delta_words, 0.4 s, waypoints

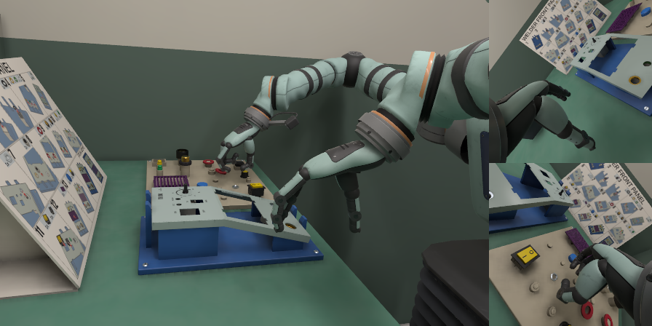R -4 259 770, 0 100 -1, -89 -1 -45, 14, tips 14 21 91, 14 57 92, 5 37 63. L 104 197 408, -4 100 0, 100 4 6, 81, tips 13 10 103, 17 -88 105, 3 -88 105. Base. Camera 294, 2 29 96, 100 -7 0

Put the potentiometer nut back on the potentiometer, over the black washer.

R right 2 down 26 near 8 ccw 5 close 1t500500500i500500500m500500500 L right 0 tipaway 0t500501500i500500500m500500500
